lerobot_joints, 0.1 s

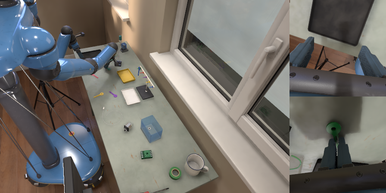R joints -42 49 38 22 -80 -77, 497 273 19, -17 36 -92, -90 -43 -1, 8. L joints 39 -6 137 0 -111 140, 343 424 101, 27 21 -94, 1 -98 -21, 94. Torso joints 591. Base. Camera 88 -947 1007, 38 58 -72, 87 -50 6
{"right_j1.pos": -42.0, "right_j2.pos": 48.6, "right_j3.pos": 37.6, "right_j4.pos": 22.5, "right_j5.pos": -79.8, "right_j6.pos": -76.6, "right_grip.pos": 8, "left_j1.pos": 38.6, "left_j2.pos": -6.3, "left_j3.pos": 137.5, "left_j4.pos": 0.3, "left_j5.pos": -111.3, "left_j6.pos": 140.2, "left_grip.pos": 100, "t1.pos": 591.0, "forward.pos": 0.0, "left.pos": 0.0, "turn_left.pos": 0.0}

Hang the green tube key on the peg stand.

{"right_j1.pos": -42.0, "right_j2.pos": 45.9, "right_j3.pos": 48.9, "right_j4.pos": 20.9, "right_j5.pos": -87.3, "right_j6.pos": -74.7, "right_grip.pos": 0, "left_j1.pos": 38.6, "left_j2.pos": -6.4, "left_j3.pos": 137.6, "left_j4.pos": 0.3, "left_j5.pos": -111.4, "left_j6.pos": 140.2, "left_grip.pos": 100, "t1.pos": 590.9, "forward.pos": 0.0, "left.pos": 0.0, "turn_left.pos": 0.0}
